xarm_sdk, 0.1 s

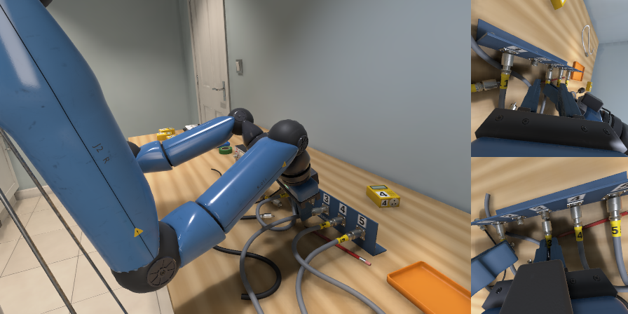R 545 -147 899, 36 13 -92, -19 -96 -21, 10. L 569 -93 944, 21 -73 -66, -13 -69 72, 36. Base. Camera 93 -556 1262, 51 79 -34, 82 -56 -5
right.set_servo_cartesian([545.2, -147.4, 899.0, -167.4, -19.0, -15.4])
right.set_gripper_position(91)
left.set_servo_cartesian([569.2, -92.9, 943.8, 132.5, -13.8, 3.6])
left.set_gripper_position(323)
base.move(0.0, 0.0, 0.0)

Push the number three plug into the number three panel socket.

right.set_servo_cartesian([553.0, -149.5, 899.2, -167.3, -19.4, -15.3])
right.set_gripper_position(0)
left.set_servo_cartesian([569.9, -93.2, 943.3, 132.5, -13.8, 3.6])
base.move(0.1, -0.1, 0.0)
